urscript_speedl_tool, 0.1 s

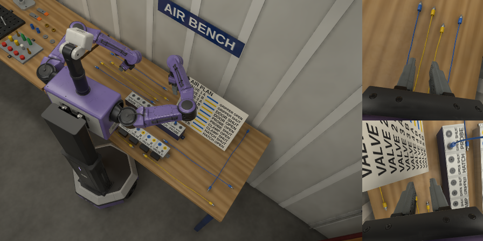R 131 1453 995, 14 95 -29, -55 -17 -82, 30. L -222 1520 1203, -41 86 30, 51 -6 86, 30. Base. Camera 1657, 9 87 48, 99 -11 0

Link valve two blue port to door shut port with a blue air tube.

speedl(in_tool([-0.184, -0.082, -0.016, 0.01, 0.67, 0.08]), a=5) # right
rq_move(175) # right
speedl(in_tool([0.155, 0.136, 0.138, 0.03, 0.43, 0.13]), a=5) # left
rq_move(175) # left
set_base([0.000, 0.000, 0.00])
